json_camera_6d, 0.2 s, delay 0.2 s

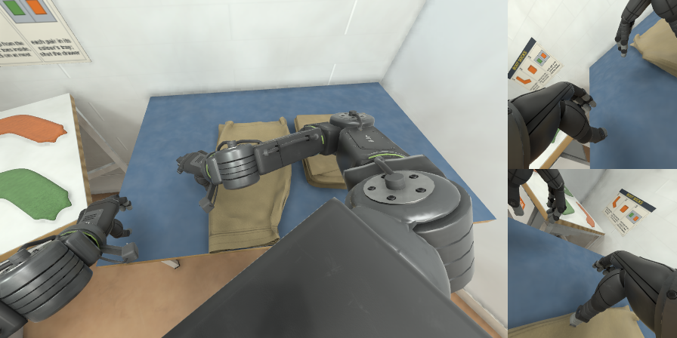R -149 29 502, -20 46 87, -82 -56 11, 81, tips 12 -10 103, 17 88 105, 3 89 105, -11 90 102, -24 88 86. L -285 112 441, -7 38 92, 28 90 -34, 41, tips 13 -13 104, 18 -66 105, 3 -66 105, -11 -66 103, -24 -67 92. Base. Head -37 54. Camera 531, 0 -58 -81
{"right": {"position": [-0.149, 0.029, 0.502], "rotation": [-0.538, 0.689, -0.486, -0.819, -0.563, 0.108], "gripper": 0.081, "thumb": [0.012, -0.010, 0.103], "index": [0.017, 0.088, 0.105], "middle": [0.003, 0.089, 0.105], "ring": [-0.011, 0.090, 0.102], "little": [-0.024, 0.088, 0.086]}, "left": {"position": [-0.285, 0.112, 0.441], "rotation": [0.957, -0.235, 0.173, 0.282, 0.896, -0.343], "gripper": 0.041, "thumb": [0.013, -0.013, 0.104], "index": [0.018, -0.066, 0.105], "middle": [0.003, -0.066, 0.105], "ring": [-0.011, -0.066, 0.103], "little": [-0.024, -0.067, 0.092]}, "base": [0.000, 0.000, 0.000], "head": [-0.648, 0.949]}

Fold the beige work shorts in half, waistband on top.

{"right": {"position": [-0.150, 0.029, 0.503], "rotation": [-0.538, 0.689, -0.486, -0.819, -0.563, 0.108], "gripper": 0.080, "thumb": [0.012, -0.011, 0.103], "index": [0.017, 0.089, 0.104], "middle": [0.003, 0.090, 0.106], "ring": [-0.011, 0.090, 0.102], "little": [-0.023, 0.088, 0.085]}, "left": {"position": [-0.285, 0.112, 0.441], "rotation": [0.957, -0.235, 0.173, 0.282, 0.896, -0.343], "gripper": 0.040, "thumb": [0.013, -0.013, 0.104], "index": [0.018, -0.066, 0.105], "middle": [0.004, -0.067, 0.105], "ring": [-0.011, -0.066, 0.102], "little": [-0.024, -0.067, 0.092]}, "base": [-0.012, 0.005, -0.042], "head": [-0.646, 0.949]}
